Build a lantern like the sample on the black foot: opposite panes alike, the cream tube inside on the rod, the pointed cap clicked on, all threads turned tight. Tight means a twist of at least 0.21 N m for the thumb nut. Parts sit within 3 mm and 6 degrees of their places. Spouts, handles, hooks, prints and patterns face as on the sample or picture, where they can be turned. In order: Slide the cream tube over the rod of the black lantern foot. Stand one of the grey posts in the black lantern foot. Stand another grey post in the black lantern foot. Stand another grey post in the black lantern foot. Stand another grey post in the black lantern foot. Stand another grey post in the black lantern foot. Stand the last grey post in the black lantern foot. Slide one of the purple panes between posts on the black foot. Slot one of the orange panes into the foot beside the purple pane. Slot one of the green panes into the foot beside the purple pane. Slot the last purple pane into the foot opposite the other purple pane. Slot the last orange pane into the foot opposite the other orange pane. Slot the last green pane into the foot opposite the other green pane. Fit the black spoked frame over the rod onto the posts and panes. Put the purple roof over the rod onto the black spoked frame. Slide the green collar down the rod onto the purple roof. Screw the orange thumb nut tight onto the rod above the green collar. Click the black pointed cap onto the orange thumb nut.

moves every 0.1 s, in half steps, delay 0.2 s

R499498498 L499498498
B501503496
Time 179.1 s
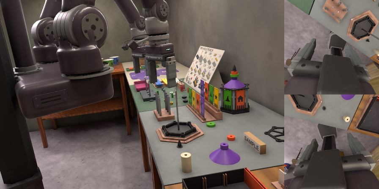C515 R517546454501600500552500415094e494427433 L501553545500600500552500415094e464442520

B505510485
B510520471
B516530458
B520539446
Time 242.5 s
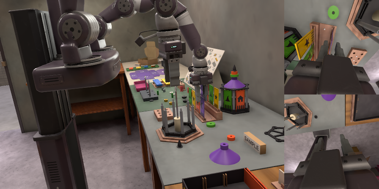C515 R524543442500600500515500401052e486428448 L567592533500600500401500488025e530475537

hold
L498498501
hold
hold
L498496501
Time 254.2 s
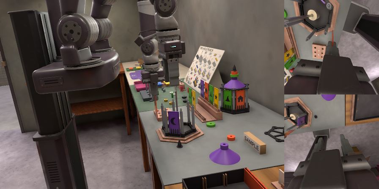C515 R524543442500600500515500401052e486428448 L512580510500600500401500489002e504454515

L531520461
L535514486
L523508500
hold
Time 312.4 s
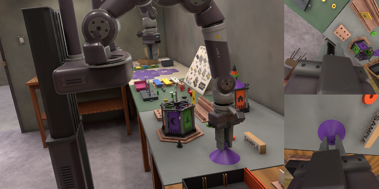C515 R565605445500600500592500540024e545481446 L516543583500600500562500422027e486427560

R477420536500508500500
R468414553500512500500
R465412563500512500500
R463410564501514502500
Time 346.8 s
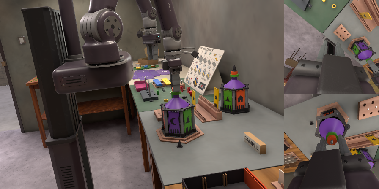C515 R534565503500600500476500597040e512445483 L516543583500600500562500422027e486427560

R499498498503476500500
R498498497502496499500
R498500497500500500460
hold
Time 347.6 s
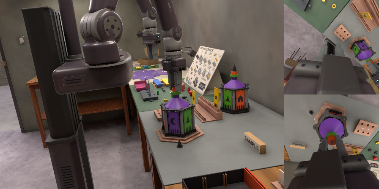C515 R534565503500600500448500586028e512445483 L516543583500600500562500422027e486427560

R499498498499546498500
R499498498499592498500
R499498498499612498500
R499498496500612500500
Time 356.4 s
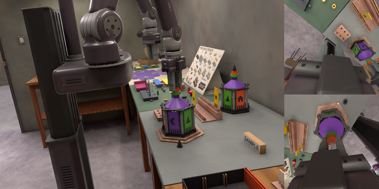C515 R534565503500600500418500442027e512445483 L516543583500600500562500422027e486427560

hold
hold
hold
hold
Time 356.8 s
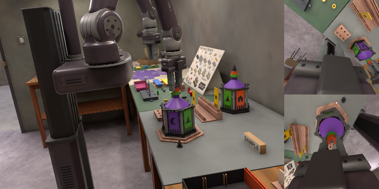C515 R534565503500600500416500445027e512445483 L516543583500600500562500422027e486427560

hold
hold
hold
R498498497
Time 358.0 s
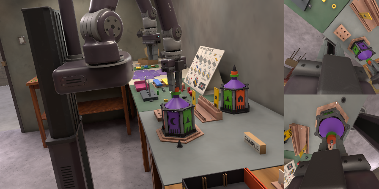C515 R534565503500600500416500446027e512445483 L516543583500600500562500422027e486427560

hold
hold
R498498497500502500515
hold
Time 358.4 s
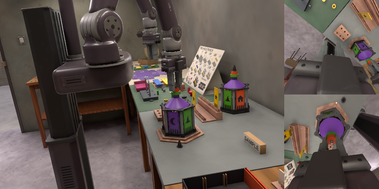C515 R534565503500600500416500446027e512445483 L516543583500600500562500422027e486427560

hold
hold
R499496498
R499474498
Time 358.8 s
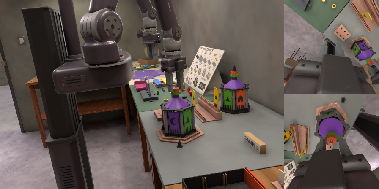C515 R534565503500600500416500446042e512445483 L516543583500600500562500422027e486427560

R499450496502498499494
R497452482502476499500
R493474465500452500500
R493492455500436500500
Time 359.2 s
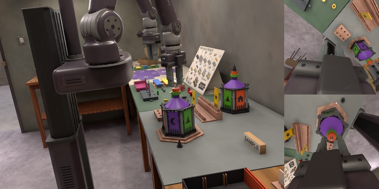C515 R533558501501600501420501440036e509439479 L516543584500600500562500422027e486427560

R493500452500428500500
R492506451498424501500
R492512453499424498500
R491520456499424498500
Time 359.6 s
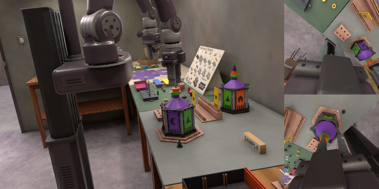C515 R532558492500600501459501409036e509437474 L516543583500600500562500422027e486427560

R494524459500424500500
R495530464500424500500
R494536466499424498500
R494540466499424498500
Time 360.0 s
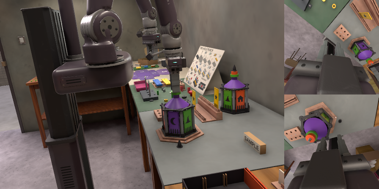C515 R531563483500600501514501401036e512440471 L516543583500600500562500422027e486427560

R494540466499424498500
R495540468500424500500
R494542469500426500500e515538486 Le501500502
R495544474500432500500e506544485 Le502500503
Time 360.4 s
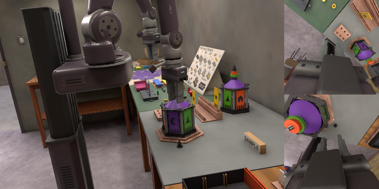C515 R530572477500600500565500424036e518447471 L516543583500600500562500422027e486427560

R494550476500440500500e528546496
R498568484502462499500e551562511
R498588491
R499590496
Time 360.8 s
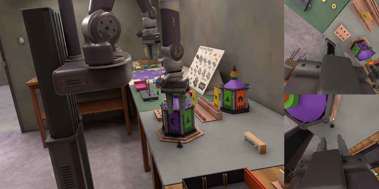C515 R529584472500600500590500457036e525458470 L516543583501600500562500422027e487427560

R498574497
R496544498
R497514500
hold
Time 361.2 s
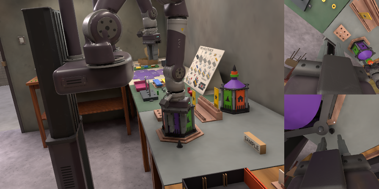C515 R530600472500600501591500458036e531473472 L516543583500600500562500422027e487427560

hold
hold
hold
R500500500
hold
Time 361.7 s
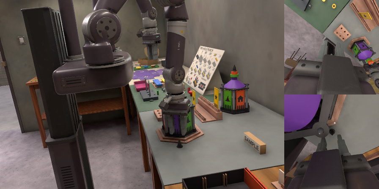C515 R530600472500600501591500458036e531474472 L516543583500600500562500422027e487427560

hold
R499524498
R499552498500498500500
R499564498
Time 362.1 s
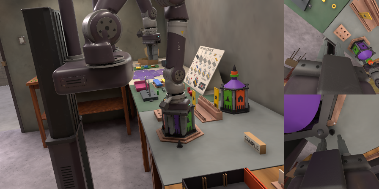C515 R530602472500600501591500458036e531476473 L516543583500600500562500422027e487427560

R499558498499498498500
R499534498
hold
R499498498500500500500
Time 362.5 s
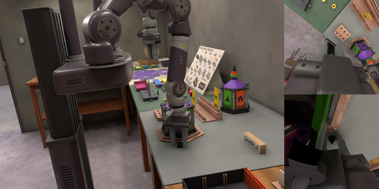C515 R530614472500600500591500459036e533488474 L516543583500600500562500422027e487427560

hold
hold
R499498498500500500464
hold
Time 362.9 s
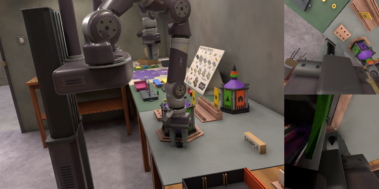C515 R530614472500600500591500459036e533488474 L516543583500600500562500422027e487427560

hold
hold
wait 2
R497468500
R497434500
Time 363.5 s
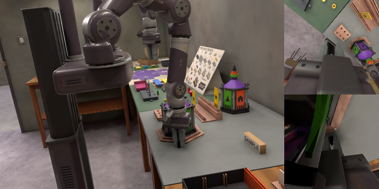C515 R530614472500600500591500459014e533487474 L516543583500600500562500422027e487427560

R499408498
R499396498
R501390507
R501392517500502500500e464396500 Le499500498
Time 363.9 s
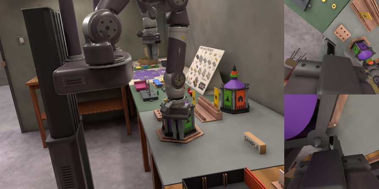C515 R530599472501600500591499459014e529470472 L516543583500600500562500422027e487427560

R502404529501504502500e473408511 Le498500497
R505414536500506503500
R506432534498506501500
R504452525
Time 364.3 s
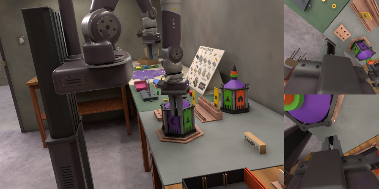C515 R530578476501600500590499457014e522449473 L516543583500600500562500422027e486427560

R503468518500502500500
R501474514
R498476517503502500500
R498476517500504500500
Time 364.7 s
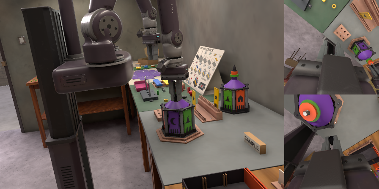C515 R531568482500600499589500455014e517443474 L516543583500600500562500422027e486427560

R501476514
R502474522500502500500
R505466552500504500500
R510462578500508500500
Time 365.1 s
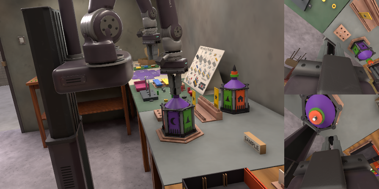C515 R532563485500600499588499453014e513439474 L516543583500600500562500422027e486427560

R509478577
R507496561501504502500
R505502532
hold
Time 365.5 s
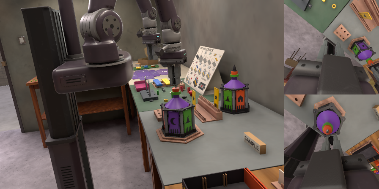C515 R533557500500600499586499450014e510439481 L516543583500600500562500422027e486427560

hold
hold
hold
R497500500
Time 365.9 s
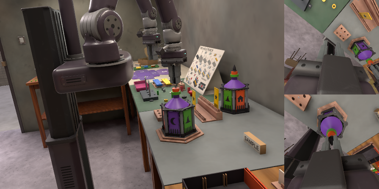C515 R534558503500600499586500449014e510439481 L516543583500600500562500422027e486427560

hold
R499504498502500499500
R499506498
R498508497
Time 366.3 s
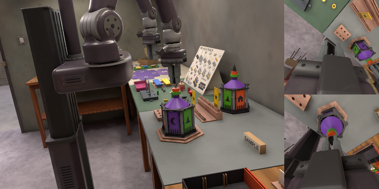C515 R534558503500600499586500449014e510439481 L516543584500600500562500422027e486427560

R498510497
R499510498
R499510498
R498508497
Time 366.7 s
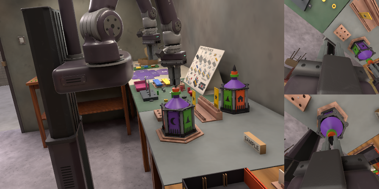C515 R534560503500600500586500449014e511441482 L516543583500600500562500422027e486427560

hold
hold
hold
R498508497
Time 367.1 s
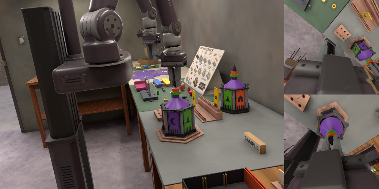C515 R534561503501600500586499449014e511441483 L516543583500600500562500422027e486427560

R498514497
R498518497
R498522497
R498524497
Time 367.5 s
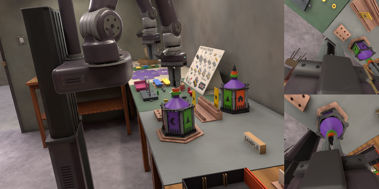C515 R534561503501600500586499449014e512442483 L515543583501600500562500422027e486427560

R498526497
hold
hold
R498518497
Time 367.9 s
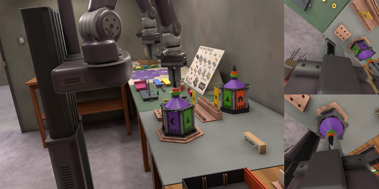C515 R534561503501600500586499449014e512442483 L515543583501600500562500422027e487427560

R498508497
R498502497
R498498497
hold
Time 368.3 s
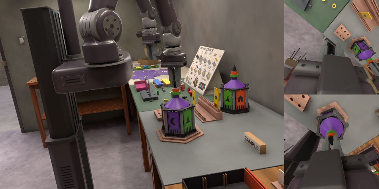C515 R534561503501600500586499449014e511442483 L516543583500600500562500422027e486427560

hold
hold
hold
hold
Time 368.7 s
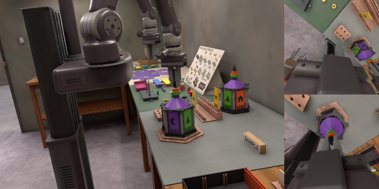C515 R534561503501600500586500449014e512442483 L516543583500600500562500422027e486427560

hold
hold
R496498498
hold
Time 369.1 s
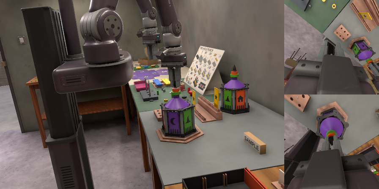C515 R534561503500600500586500449014e512441483 L516543583500600500562500422027e486427560

hold
hold
hold
R496498495500500500522
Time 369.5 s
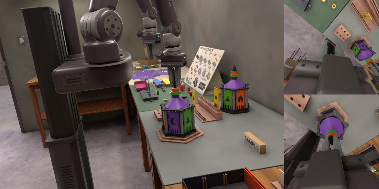C515 R534561503501600500586499449014e511441483 L516543583500600500562500422027e486427560

hold
hold
hold
R499486498
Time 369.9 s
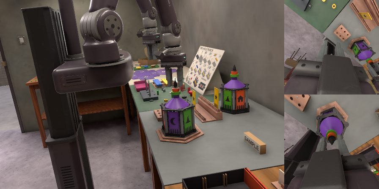C515 R533561503501600500586499449036e511441483 L516543583500600500562500422027e486427560

R499462498
R501446484
R502444458
R505450435
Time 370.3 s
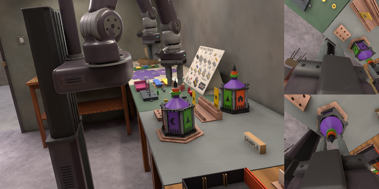C515 R534556502501600500586499449036e508437479 L516543584500600500562500422027e486427560

R507460418
R508466410
R509468407
R508472415
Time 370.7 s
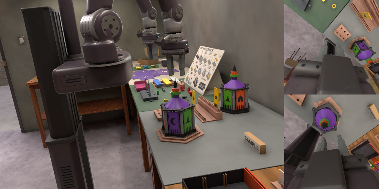C515 R535546488501600501586500449036e504429466 L516543583500600500562500422027e486427560

R506476427
R504484449
R502492476
hold
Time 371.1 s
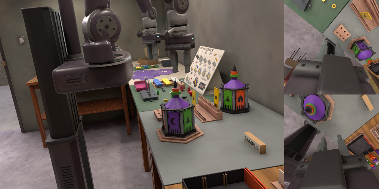C515 R537541472501600501586500449036e501425457 L516543583500600500562500422027e486427560

hold
R499500498
hold
hold
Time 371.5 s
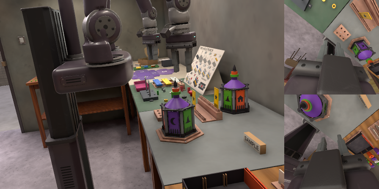C515 R537540470501600500586499449036e501425457 L516543583500600500562500422027e486427560

R499500498
hold
hold
hold
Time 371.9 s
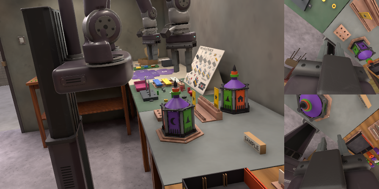C515 R537540470501600500586499449036e501425457 L516543583500600500562500422027e486427560

hold
hold
hold
hold
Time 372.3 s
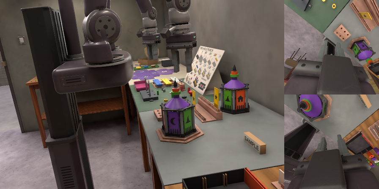C515 R537540470501600500586499449036e501425457 L516543583500600500562500422027e486427560

done
